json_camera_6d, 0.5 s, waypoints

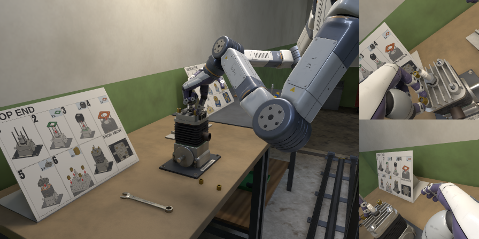R 102 -131 1166, -15 78 -61, -98 -5 18, 96, tips 15 -20 119, 21 114 120, 4 115 121, -13 115 118, -28 112 97. L 54 -31 973, 0 95 30, 90 12 -41, 0, tips 9 -37 125, 22 -56 126, 7 -45 71, -10 -41 62, -22 -41 56. Base. Camera 469, 0 -96 -29
{"right": {"position": [0.102, -0.131, 1.166], "rotation": [-0.107, -0.622, -0.776, -0.983, -0.053, 0.178], "gripper": 0.096, "thumb": [0.015, -0.020, 0.119], "index": [0.021, 0.114, 0.120], "middle": [0.004, 0.115, 0.121], "ring": [-0.013, 0.115, 0.118], "little": [-0.028, 0.112, 0.097]}, "left": {"position": [0.054, -0.031, 0.973], "rotation": [0.429, -0.270, 0.862, 0.903, 0.124, -0.411], "gripper": 0.000, "thumb": [0.009, -0.037, 0.125], "index": [0.022, -0.056, 0.126], "middle": [0.007, -0.045, 0.071], "ring": [-0.010, -0.041, 0.062], "little": [-0.022, -0.041, 0.056]}, "base": [0.000, 0.000, 0.000]}

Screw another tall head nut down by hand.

{"right": {"position": [0.102, -0.131, 1.166], "rotation": [-0.107, -0.622, -0.776, -0.983, -0.053, 0.178], "gripper": 0.096, "thumb": [0.016, -0.021, 0.119], "index": [0.021, 0.114, 0.119], "middle": [0.004, 0.115, 0.121], "ring": [-0.013, 0.114, 0.117], "little": [-0.028, 0.112, 0.097]}, "left": {"position": [0.053, -0.031, 0.973], "rotation": [0.429, -0.269, 0.862, 0.903, 0.123, -0.411], "gripper": 0.000, "thumb": [0.004, -0.035, 0.124], "index": [0.027, -0.058, 0.125], "middle": [0.007, -0.045, 0.070], "ring": [-0.010, -0.041, 0.062], "little": [-0.021, -0.041, 0.055]}, "base": [0.000, 0.000, 0.000]}
